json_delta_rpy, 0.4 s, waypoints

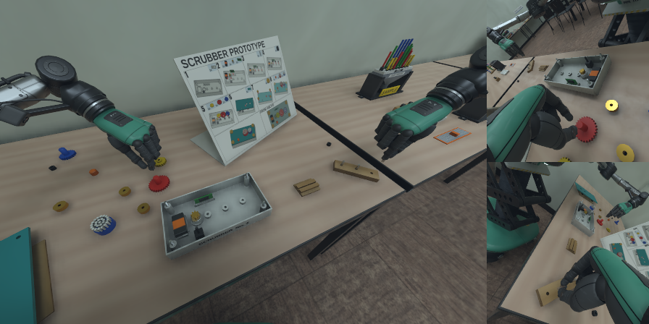R 543 -367 88, -2 6 -100, -30 95 6, 0, tips 15 34 124, 17 51 126, 6 43 71, -10 41 63, -21 40 57. L 519 241 74, -8 -7 -99, 26 96 -9, 1, tips 15 -35 124, 16 -59 125, 6 -43 74, -10 -40 66, -21 -39 59. Base. Head 0 26. Camera 244 0 371, 69 0 -72, 0 -100 0

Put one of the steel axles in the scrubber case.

{"right": {"position": {"x": -36.1, "y": 133.3, "z": 5.8}, "rotation": {"roll": 0.1, "pitch": 0.4, "yaw": 21.0}, "thumb": {"thumb_x": 0.3, "thumb_y": 2.5, "thumb_z": -0.8}, "index": {"index_x": 0.4, "index_y": -3.2, "index_z": -1.0}, "middle": {"middle_x": 0.0, "middle_y": 0.0, "middle_z": -0.1}, "ring": {"ring_x": -0.1, "ring_y": -0.1, "ring_z": 0.4}, "little": {"little_x": 0.4, "little_y": 0.1, "little_z": 0.5}}, "left": {"position": {"x": -0.3, "y": -0.2, "z": 0.3}, "grip": 0.02, "thumb": {"thumb_x": 0.0, "thumb_y": -0.1, "thumb_z": 0.0}, "index": {"index_x": -0.4, "index_y": 0.0, "index_z": -0.1}, "middle": {"middle_x": -0.1, "middle_y": 0.1, "middle_z": -0.7}, "ring": {"ring_x": -0.1, "ring_y": 0.0, "ring_z": -0.3}, "little": {"little_x": -0.4, "little_y": -0.1, "little_z": -0.3}}, "base": {"forward": -0.1, "left": -0.1, "turn_left": 0.0}}
